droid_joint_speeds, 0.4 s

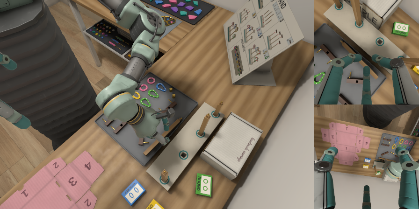R joints 106 10 -84 92 -116 122 132, 452 22 436, 0 0 -100, 0 100 0, 142, tips 0 -82 147, 71 41 147, -71 41 147. L joints 45 35 -60 96 71 -126 -88, 534 308 96, 25 41 -88, 96 -3 26, 29, tips 0 23 147, 20 -11 146, -19 -11 147. Torso joints 495. Base. Camera 742 191 690, -46 23 -86, 50 87 -3

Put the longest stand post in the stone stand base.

[0.00, 0.00, 0.00, 0.00, 0.00, 0.00, 0.00, 0.00, 0.000, 0.000, 0.000, 0.000, 0.000, 0.000, 0.000, 0.000, 0.000, -0.04, 0.08, 0.20, -0.14, 0.37, 0.25, -0.09, 0.79, 0.000, 0.000, 0.000, 0.000, 0.000, 0.000, 0.000, 0.000, 0.000, 0.000, 0.000, 0.000, 0.000]
